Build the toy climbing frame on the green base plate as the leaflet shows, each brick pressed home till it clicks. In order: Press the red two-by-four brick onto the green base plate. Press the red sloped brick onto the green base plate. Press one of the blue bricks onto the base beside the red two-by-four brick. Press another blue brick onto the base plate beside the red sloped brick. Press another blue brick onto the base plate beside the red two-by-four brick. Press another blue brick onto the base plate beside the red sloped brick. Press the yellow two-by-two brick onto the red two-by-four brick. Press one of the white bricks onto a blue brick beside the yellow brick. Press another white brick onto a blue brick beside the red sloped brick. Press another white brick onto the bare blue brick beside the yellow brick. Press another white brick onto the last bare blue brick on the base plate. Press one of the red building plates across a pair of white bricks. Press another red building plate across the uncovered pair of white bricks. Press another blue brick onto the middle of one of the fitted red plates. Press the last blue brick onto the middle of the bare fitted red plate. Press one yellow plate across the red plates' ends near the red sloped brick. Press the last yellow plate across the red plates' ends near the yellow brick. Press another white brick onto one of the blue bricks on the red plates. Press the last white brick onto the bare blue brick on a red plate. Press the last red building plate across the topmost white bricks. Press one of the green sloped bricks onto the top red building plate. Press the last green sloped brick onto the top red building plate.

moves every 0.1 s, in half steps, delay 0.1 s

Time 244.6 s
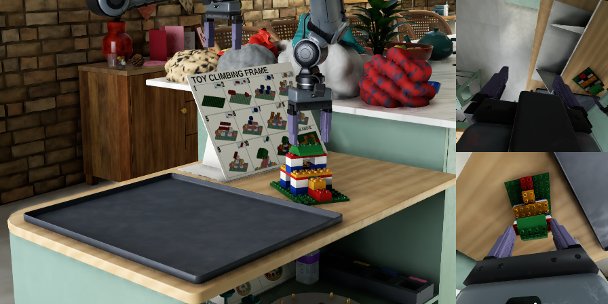C514 R548609702501600500405501468074e543500638 L496562806500600500573500432094e421524758

hold
R500500500500500500460
R500500500500500500460
R500500500500500500467
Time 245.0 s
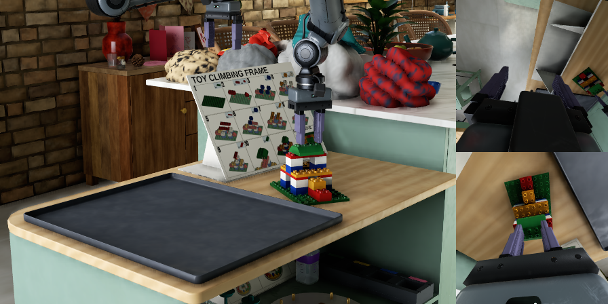C514 R548609702501600500405501468034e543500638 L496562806500600500573500432094e421524758

hold
hold
hold
hold
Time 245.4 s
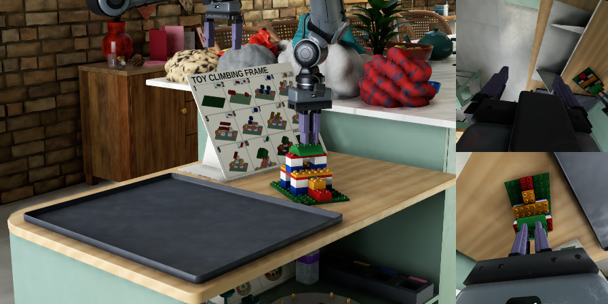C514 R548609702501600500405501468001e543500638 L496562806500600500573500432094e421524758

hold
hold
R499502504
R498506506
R498512503
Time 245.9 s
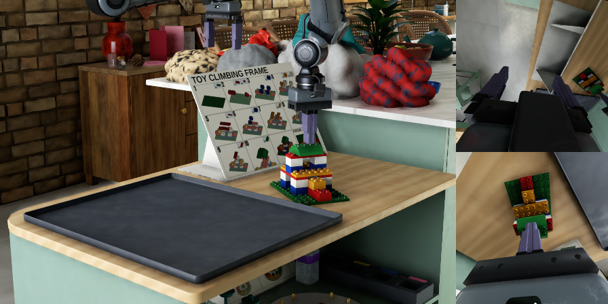C514 R548609703500600500405501468000e543501639 L496562806500600500573500432094e421524758

R498516499
R497518498
R497520498
hold
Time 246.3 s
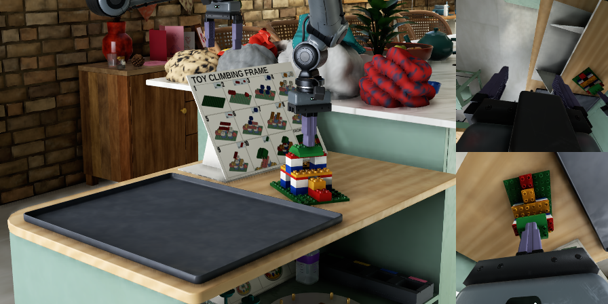C514 R548610703500600500405501468000e543502639 L496562806500600500573500432094e421523758

hold
R498510499
R498500499
R500498500
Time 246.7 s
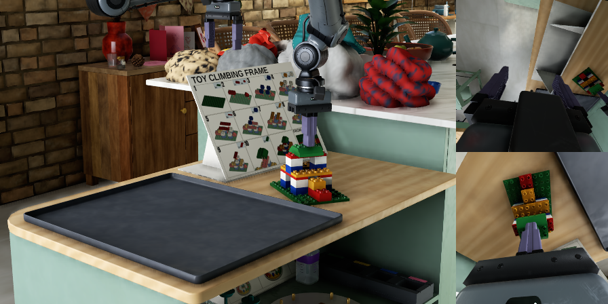C514 R548610703500600500405500468000e543502639 L496562806500600500574500432094e421524758

hold
hold
hold
R499488502500500500540
R499472497499500502540
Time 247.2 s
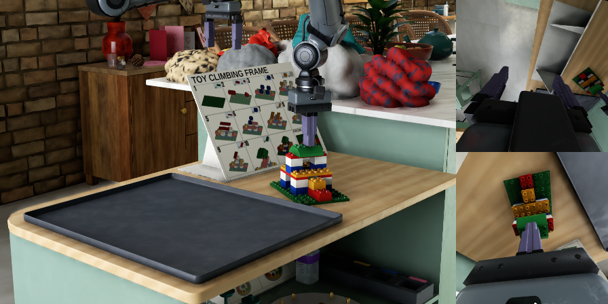C514 R548610703500600500405500468000e543502639 L496562806500600500573500432094e421524758

R506452487500502500540
R511440473500500500540
R516450451499500502540
R520466439500500500540e512454446
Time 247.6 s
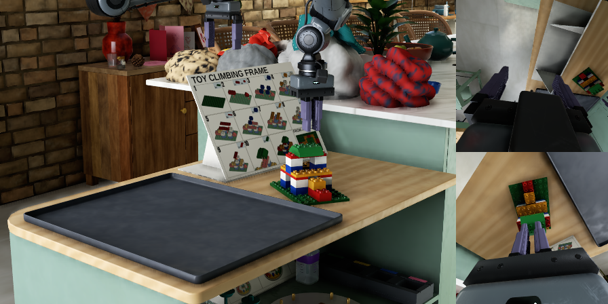C514 R550598697500600500405500469029e546494631 L496562806500600500573500432094e421524758

R516482448500500500540
R511492466500500500540
R505498486500500500536
hold
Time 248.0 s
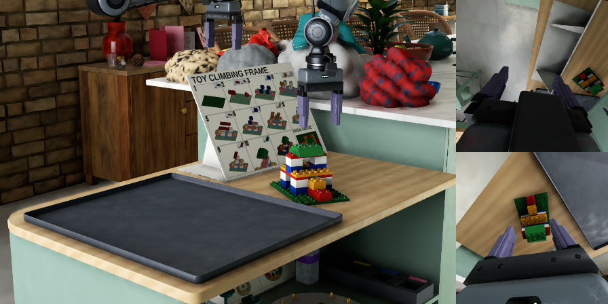C514 R552595689500600500405500469087e547489625 L496562806500600500574500432094e421523758

hold
R500500500
hold
hold
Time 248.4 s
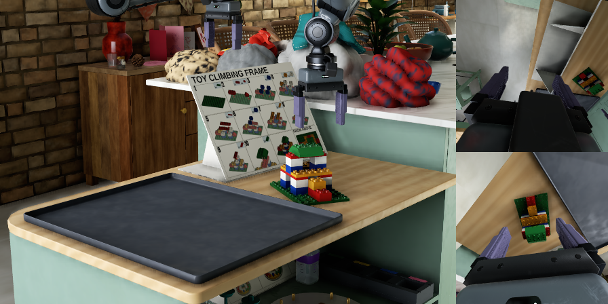C514 R553595689500600500405500469094e547489625 L496562806500600500573500432094e421523758

hold
hold
hold
hold
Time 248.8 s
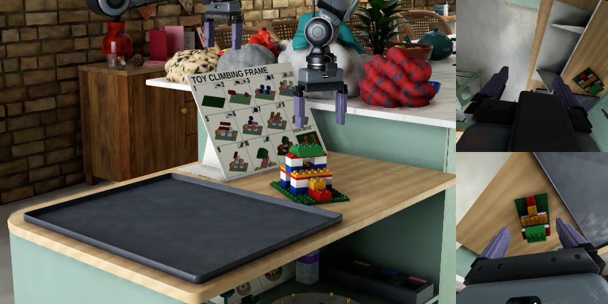C514 R553595689500600500405500469094e547489625 L496562806500600500573500432094e421523758

done
